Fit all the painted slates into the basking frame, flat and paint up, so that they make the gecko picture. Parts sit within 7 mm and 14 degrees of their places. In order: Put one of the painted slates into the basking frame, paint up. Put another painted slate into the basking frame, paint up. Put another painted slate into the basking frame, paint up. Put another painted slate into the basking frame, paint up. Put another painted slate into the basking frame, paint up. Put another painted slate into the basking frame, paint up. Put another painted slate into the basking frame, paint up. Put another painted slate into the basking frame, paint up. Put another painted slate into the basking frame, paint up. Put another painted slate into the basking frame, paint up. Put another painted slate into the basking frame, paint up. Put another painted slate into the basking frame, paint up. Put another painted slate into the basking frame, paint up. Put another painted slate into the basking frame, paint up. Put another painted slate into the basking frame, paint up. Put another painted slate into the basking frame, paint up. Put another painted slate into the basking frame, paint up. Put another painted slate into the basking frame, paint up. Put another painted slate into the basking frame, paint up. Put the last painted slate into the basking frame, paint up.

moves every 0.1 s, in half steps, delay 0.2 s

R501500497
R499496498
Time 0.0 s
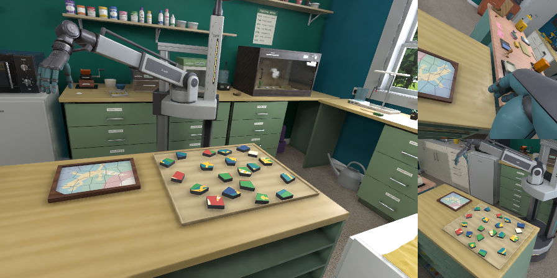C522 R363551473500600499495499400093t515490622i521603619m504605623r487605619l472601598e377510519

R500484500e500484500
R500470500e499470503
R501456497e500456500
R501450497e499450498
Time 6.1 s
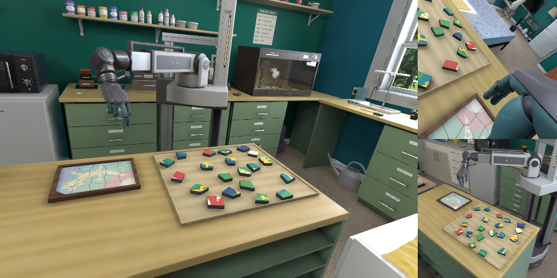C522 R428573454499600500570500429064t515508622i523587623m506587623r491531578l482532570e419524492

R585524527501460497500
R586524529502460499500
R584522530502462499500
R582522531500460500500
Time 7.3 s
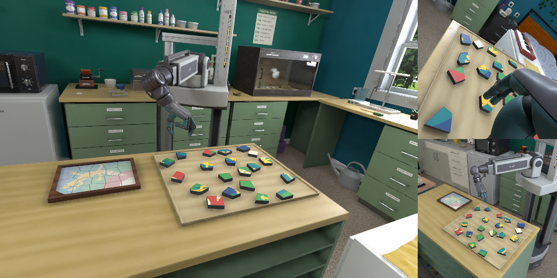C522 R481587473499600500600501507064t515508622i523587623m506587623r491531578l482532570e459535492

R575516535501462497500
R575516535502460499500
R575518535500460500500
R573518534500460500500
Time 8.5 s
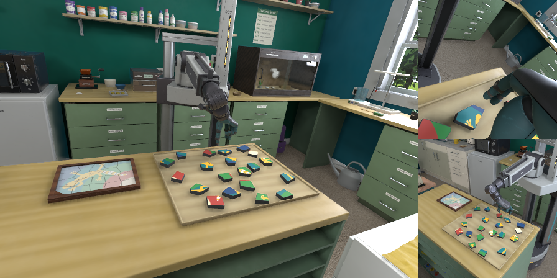C522 R528600495499600500559501581064t515508622i523587623m506587623r491531578l482532570e508545495

R511524508500492500500
R502516504
hold
hold
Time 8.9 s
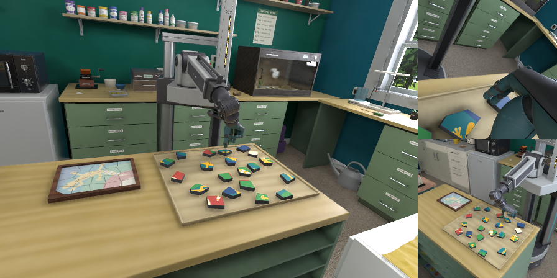C522 R535606499499600500548501588064t515508622i523587623m506587623r491531578l482532570e516550496

hold
hold
R498498496
R495498496
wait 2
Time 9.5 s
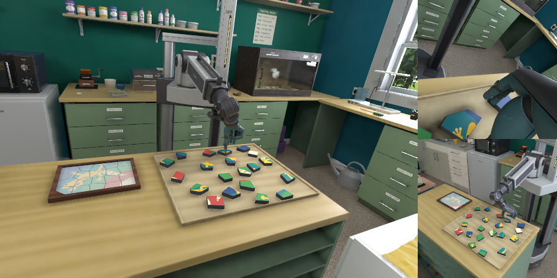C522 R535607499500600500548501588064t515508622i523587623m506587623r491531578l482532570e516551496

R499500498
hold
R496508497500498500500
R492530498502494499500
R487546498501492497500
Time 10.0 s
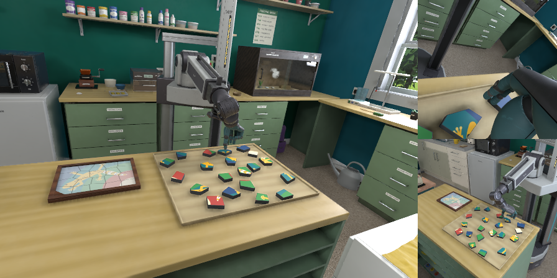C522 R535607499500600500548501588064t515508622i523587623m506587623r491531578l482532570e516551496

R490542498
R495528498500498500500
R499518498
R499512498
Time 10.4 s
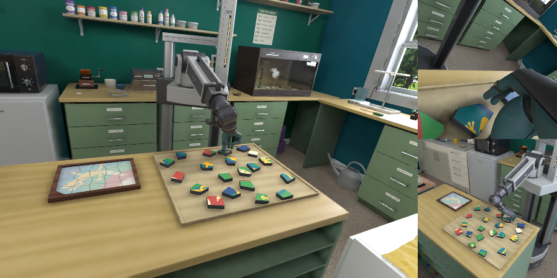C522 R533615499501600500545500589064t515508622i523587623m506587623r491531578l482532570e515557495

hold
R497502499
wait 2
Rt500503500i500498500m500498500
Rt500507500i500495500m500494500
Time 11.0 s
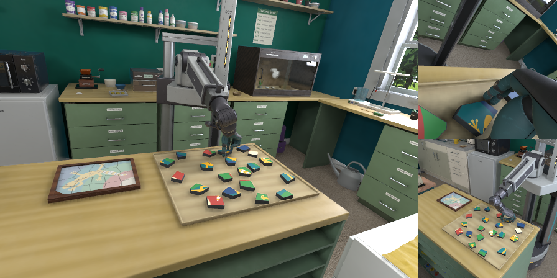C522 R533617499500600499544500590064t515508622i523587623m506587623r491531578l482532570e516559495

Rt500510500i500492500m500491500
Rt500512500i500490500m500489500
Ri500497500m500495500
Ri500497500m500496500
Rt500497500i500498500m500499500
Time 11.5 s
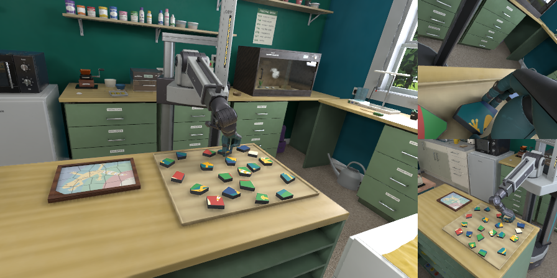C522 R533617499500600499545501590047t515515622i523577623m506577623r491531578l482532570e516559495

Rt500500499i500495500m500496499r500499498l500500499
Rt501506498i500494499m500494498r500499496l501499497
Rt501509498m500494498r500499496l502499496
Rt501511499i500493500m500492499r500499496l502500496
Rt501511498i500493499r500499496l502500496
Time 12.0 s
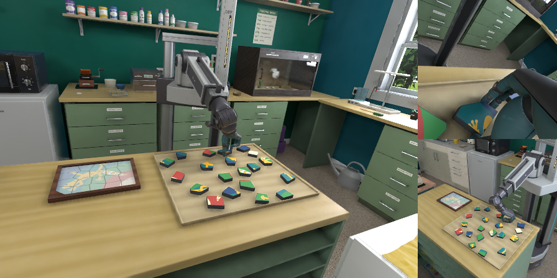C522 R533617499500600500545500590044t515515622i523574623m506575623r492531577l482532569e516559495

Rr500499496l501499496
Ri499494499r500499496l501499496
Rr500499496l501499496
Rr500499496
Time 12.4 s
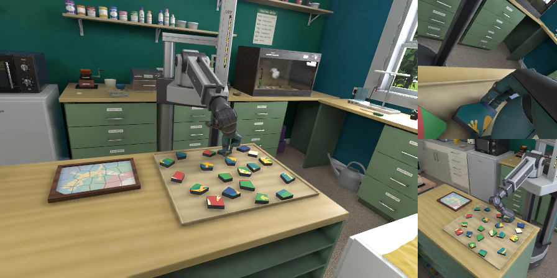C522 R533617499500600500545500590043t515516622i524573623m506574623r492530572l483531563e516559495

Rr500499496l500500498
Rr500500496
hold
Rr500500497l500501499
R497494499
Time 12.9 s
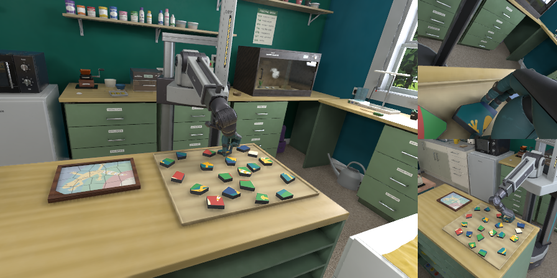C522 R533617499500600500544500590043t515516622i524574623m506574623r492528566l483530558e515559495

R497472499
R492452493500506500500r500501497
R477444483500518500500
R461452473500530500500
R451470467500538500500
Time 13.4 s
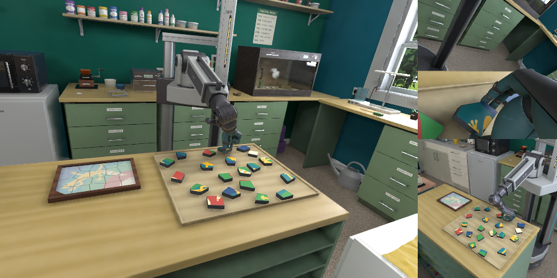C522 R533611498500600500546500589043t515516622i524574623m506574623r492528565l483531557e515555495

R447490465500540500500
R447498465500540500500
R447500465501540502500
R448500467501540502500
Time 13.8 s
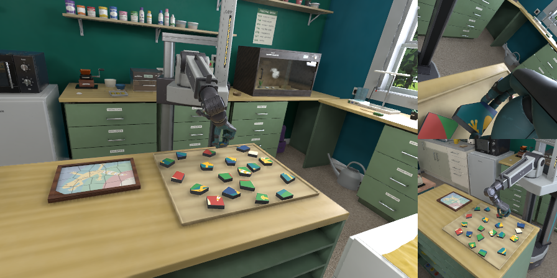C522 R524605493500600500566500575043t515516622i524574623m506574623r492529564l483531557e502550493

R450500466498540501500
R450500466498540501500
R447500465500540500500
R447500465500538500500
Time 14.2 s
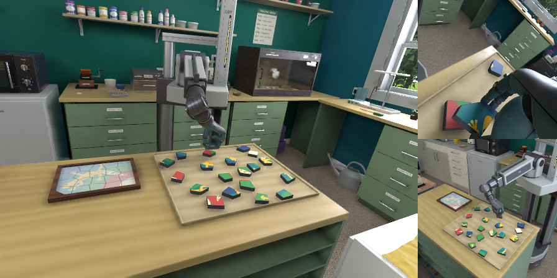C522 R513605486500600500585500553043t515516622i524574623m506574623r492529564l483531557e489550492

R450500466498540501500
R450500466498540501500
R448500467500540500500
R447500465500540500500
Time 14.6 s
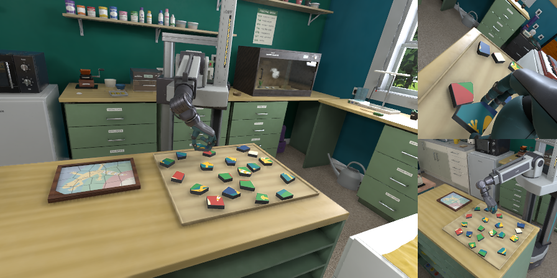C522 R503605479500600500597500526043t515516622i524574623m506574623r492529564l483531557e477550492

R450500466499540503500
R450500466499538503500
R450500466500540500500t499511498m500493498
R450500466500540500500
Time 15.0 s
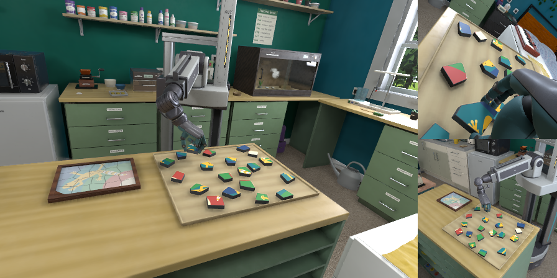C522 R492605472500600500600500497043t515516622i524574623m506574623r492529564l483531557e467550493

R450500466498540501500
R448500467499540503500
R448500467501540502500
R450500466500540500500
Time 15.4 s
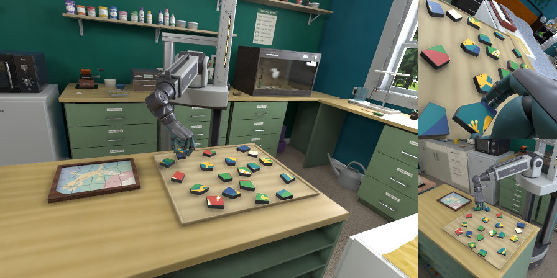C522 R481605465500600500595500469043t514516622i523573623m506574623r492529564l483531557e459550494

R450500466498540501500
R450500466498538501500
R450500466498540501500
R450500466501540502500t501511498
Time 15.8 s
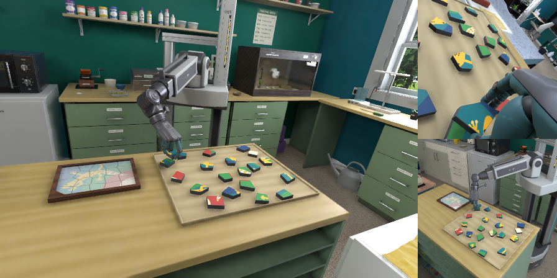C522 R471605458500600500582500443043t514516622i523573623m506574623r492529564l483531557e452550494

R450500466501540502500
R450500466498540501500
R450500466498540501500
R450500466501540502500
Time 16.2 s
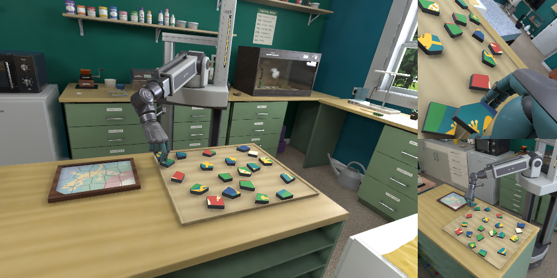C522 R460605451500600501562500422043t515516622i523573623m506574623r492529564l483531557e447550493

R450500466501540502500
R450500466498540501500
R450500466498540501500
R450500466501540502500
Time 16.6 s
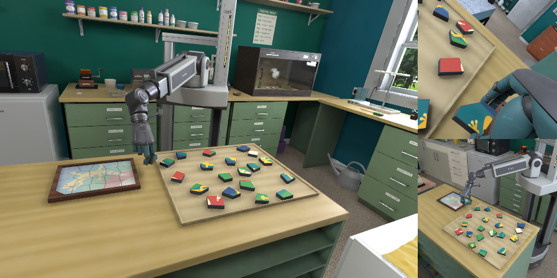C522 R450605444500600501537500407043t515516622i523573623m506574623r492529564l483531557e444550491

R450502466501540502500
R450502466501540502500
R450500466499540503500
R452500465499540503500
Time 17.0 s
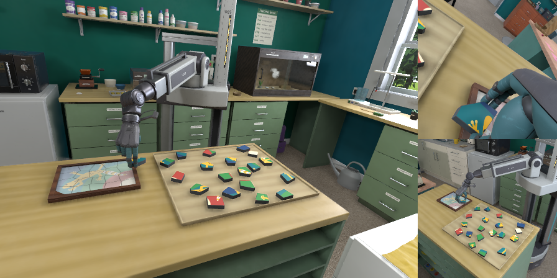C522 R439605437501600500509500400043t515516622i523573623m506574623r492529564l483531557e441550487

R452500465500540500500
R452500465500540500500
R450500466501540502500
R450500466499540503500
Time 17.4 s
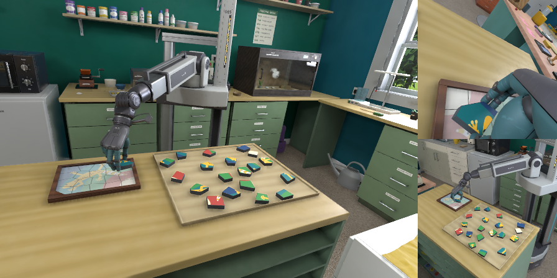C522 R428605430501600500480500402043t515516622i523573623m506574623r492529564l483531557e439550481

R450500466499540503500
R450500466501540502500
R450500466501540502500
R452500465501540502500
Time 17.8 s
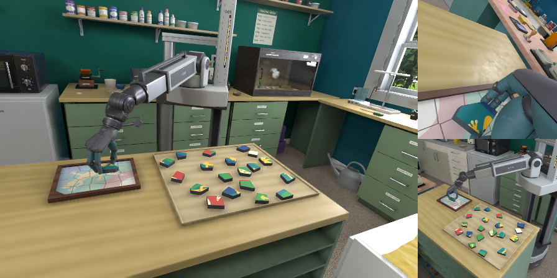C522 R418605423501600499453500412043t515516622i523573623m506574623r492529564l483531557e436551473

R452500465501540502500t502511498
R450500466501540502500
R450500466499540503500
R453500466497540506500
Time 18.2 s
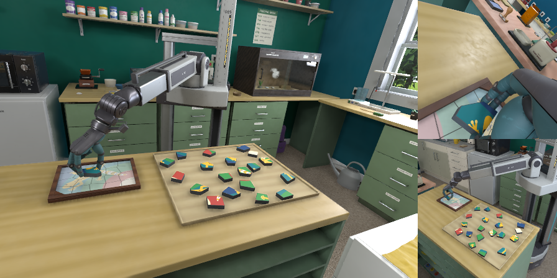C522 R407605416501600500430500429043t515516622i524573623m506574623r492529564l483531557e432551462

R456502469496538509500
R461508473495534512500
R467514477494528514500t500512498
R481520485497516511500
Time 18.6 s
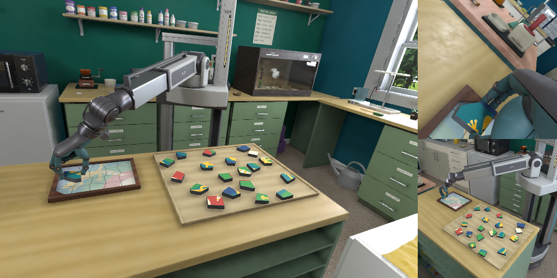C522 R397605410498600498412497452043t516516622i524573623m506573623r492529564l483531557e429552451

R493520495498506505500
R500514500
hold
hold
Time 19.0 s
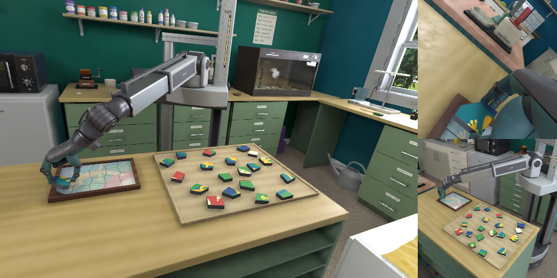C522 R392609407490599496407490464043t516516622i524573623m506573623r492529564l483531557e429557445

hold
hold
Rt499512498
hold
hold
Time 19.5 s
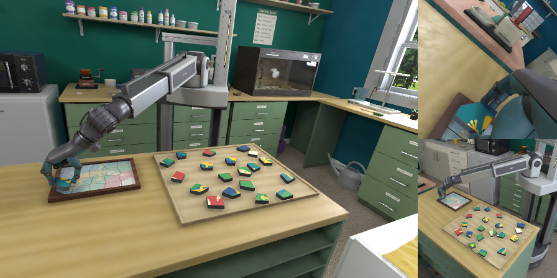C522 R392609407490599496407489464043t516516622i524573623m506573623r492529564l483531557e430558445

R501498502
R501498506500498500500
R501496511499496498500
R501498511497496499500
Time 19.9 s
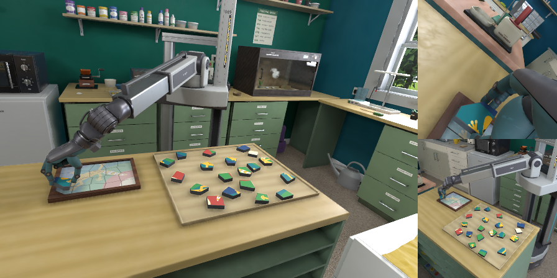C522 R392609407490599496407489464043t515516622i523573623m506573623r492529564l483531557e430558446

R499502507
R499508503
R499512498
R499512498
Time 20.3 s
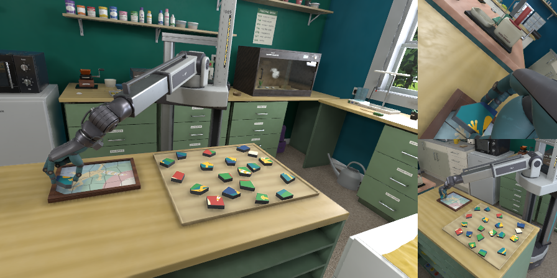C522 R393609409490599495408489462043t515516622i523573623m506573623r492529564l483531557e430558449

R500512500
R500512500
R500512500
R498508496
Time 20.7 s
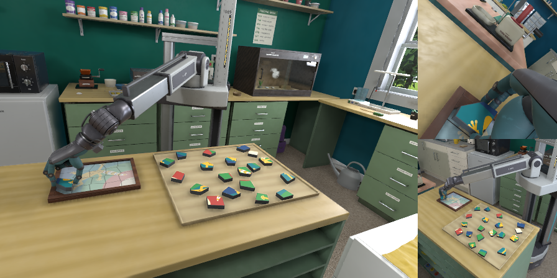C522 R393612409490599495408489462043t515516622i523573623m506573623r492529564l483531557e430560449

R497504495
R498502496t501511498
hold
hold
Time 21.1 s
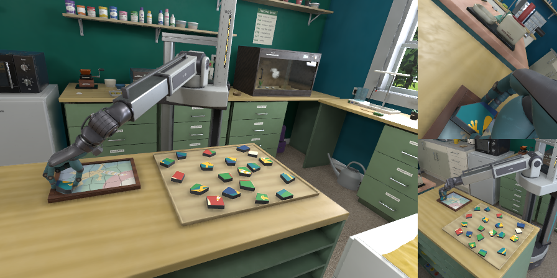C522 R392613408490599495408489462043t515516622i523573623m506573623r492529564l483531557e429562448

R499502498t500509499i500495500m500494499
Rt500503500i500498500m500498500r500500499
R499502498t500499500i500501500m500501500r500500501l500500501
Rr499500500l499500500
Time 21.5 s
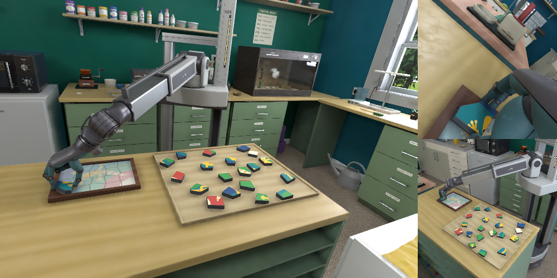C522 R392614408490599495408489462043t515515622i524573623m506574623r492529564l483531557e429562448

Ri500501500m500501500r500500499l501500500
Rt500499500i500501500m500501500r500500499l501500500
R499498498t500497500i500503500m500503500
R500494500t500493500i500508500m500507500r500500503l500500502
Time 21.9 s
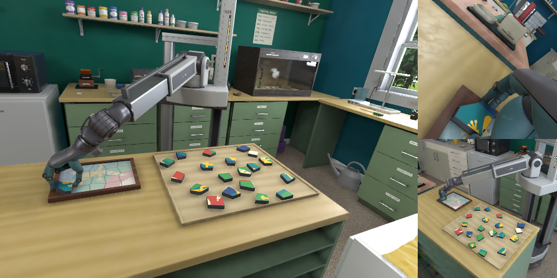C522 R392614408490599495408489462046t515514622i524575623m506575623r492529564l482531557e429562448

R504476500503498496500t500491500i500511500m500510500r499501507l500500508
R512460501503494494500t500495500m500508500r499501505l500500506
R533462507506484490500t500499500r500499506l500501509
R558476514510472488500t500502500r500500505
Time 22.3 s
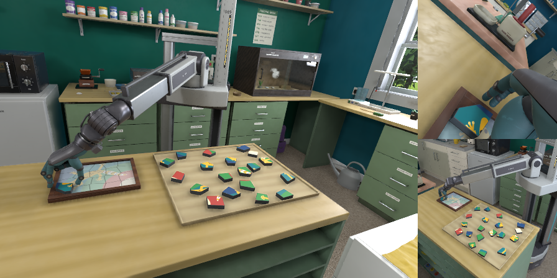C522 R393611408492600496408491461063t515506622i524585623m506584623r492529569l482531561e429560448

R573490518508464489500t500502500r500500505
R576496518505462493500
R577500520503460496500r499501502l500501502
R578500522502460499500l500501502
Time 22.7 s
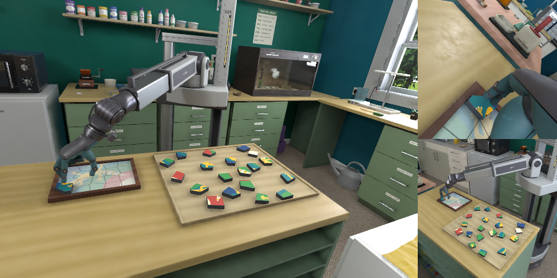C522 R405606411499600500418499443064t515507622i524587623m507587623r492529576l482531568e433553452

R578500522499460498500r500501501l500501502
R579500524499460498500r500501501
R578502526499460498500
R577502525500460500500
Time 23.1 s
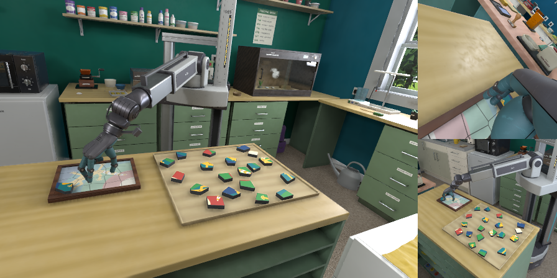C522 R422606416500600500437500422064t515508622i524587623m507587623r491531578l482532570e442552462

R578500526502460499500
R578500526501460497500
R579500528501460497500
R580500530499460498500
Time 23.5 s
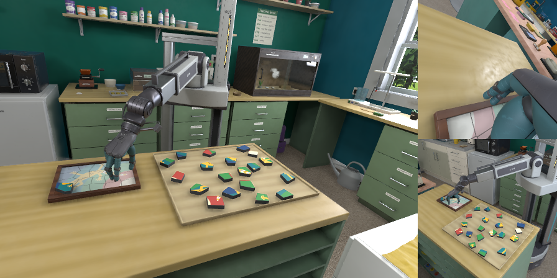C522 R438606421499600500462500408064t515508622i524587623m506587623r491531578l482532570e450552471

R578500531499462498500
R576502532501460497500
R577502534502460499500
R575502535502460499500
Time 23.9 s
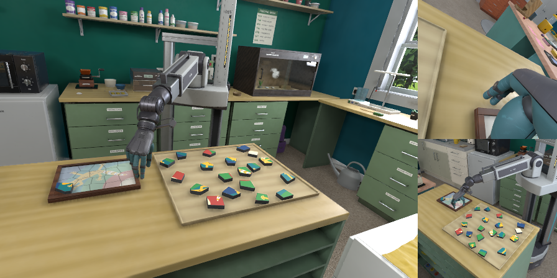C522 R455606427499600500489499401064t515508622i524587623m506587623r491531578l482532570e458551479

R577502534501460497500
R575500535501460497500
R574500537501460497500
R575500539501460497500
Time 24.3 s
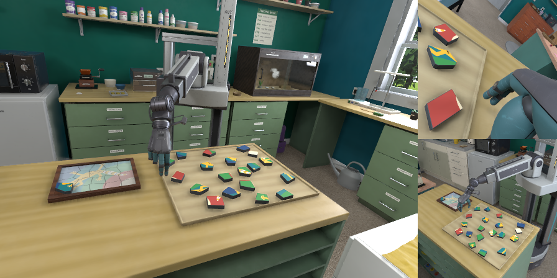C522 R471606434499600500518500402064t515508622i524587623m506587623r491531578l482532570e465551485

R573502538502460499500
R573502538502460499500
R571500539501460497500
R572500541501460497500
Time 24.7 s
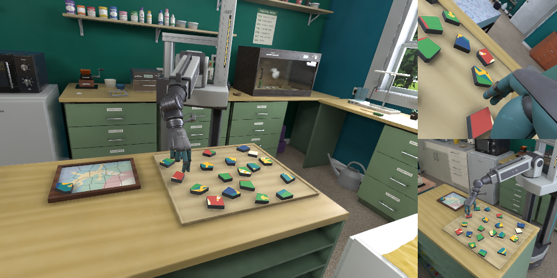C522 R486606443499600500545500411064t515508622i524587623m506587623r491531578l482532570e472551490

R571500544502460499500
R571500544502460499500
R568500543504460498500
R567502544504460498500
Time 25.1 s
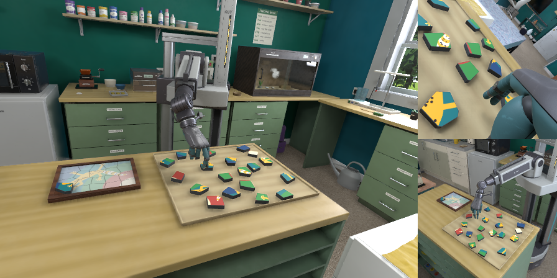C522 R501606452499600499569500427064t515508622i524587623m506587623r491531578l482532570e479550493

R565502545501460497500
R565502545501460497500
R565500545502460499500
R563500546502460499500
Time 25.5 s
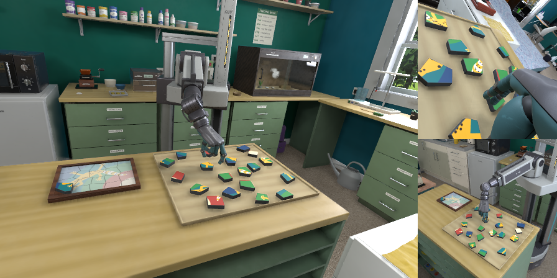C522 R516606461499600499587500450064t515508622i524587623m506587623r491531578l482532570e487550496

R561500547502460499500
R558502544502462499500
R550508539502468499500
R539516531502474499500
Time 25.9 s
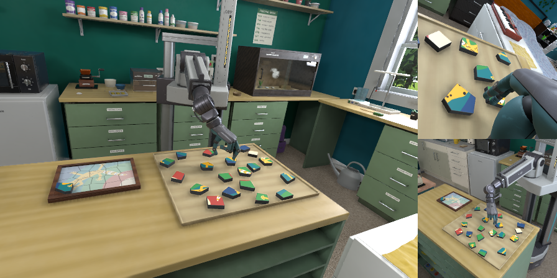C522 R529606471499600499597500476064t515508622i524587623m506587623r491531578l482532570e496550498

R522520520502484499500
R509520509502492499500
R500512500
R497506499
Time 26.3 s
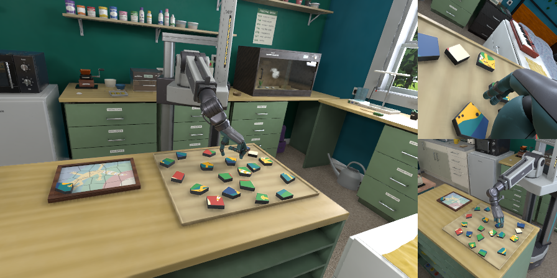C522 R537609477499600499600501492064t515508622i524587623m506587623r491531578l482532570e503552499

hold
R497500499
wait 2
R496500497
hold
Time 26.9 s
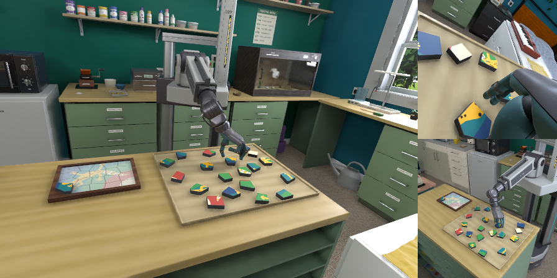C522 R537611477500600500600500493064t515508622i524587623m506587623r491531578l482532570e503554498

hold
hold
R497514499502498499500t500504500m500496500
R496528500t500507500i500496500m500493500
R496530500502498499500t500510500i500493500m500490500
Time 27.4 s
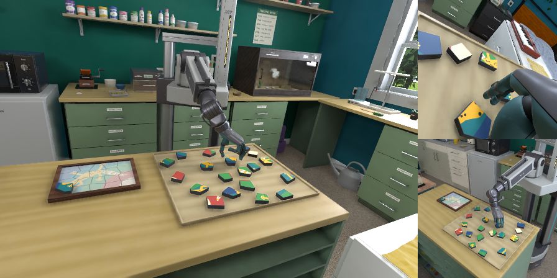C522 R536611477500600500600500493064t515508622i524587623m506587623r491531578l482532570e503554498

R497520499t500509500i500491500m500494500
R499510498t500507500i500491500m500494500
Rt500496500i500503500m500498499
Rt501499499i500502500m500497499r500500498l501500499
